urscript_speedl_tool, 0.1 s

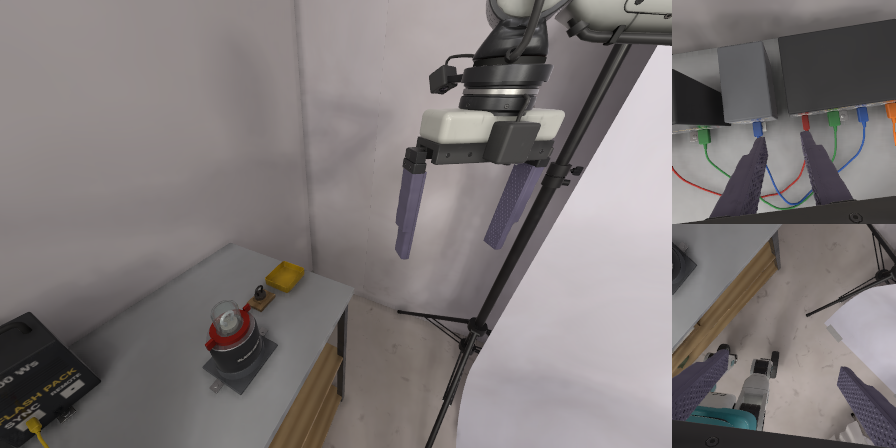R 159 182 255, 0 100 0, 99 0 16, 128. L -749 397 -227, -27 96 12, 44 1 90, 40. Base. Camera 1392, 0 51 86, 100 0 0

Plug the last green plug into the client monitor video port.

speedl(in_tool([0.000, 0.000, 0.000, 0.00, 0.00, 0.00]), a=5) # right
rq_move(0) # right
speedl(in_tool([0.031, 0.205, -0.105, 0.01, -0.24, -0.02]), a=5) # left
rq_move(176) # left
set_base([0.000, 0.000, 0.00])
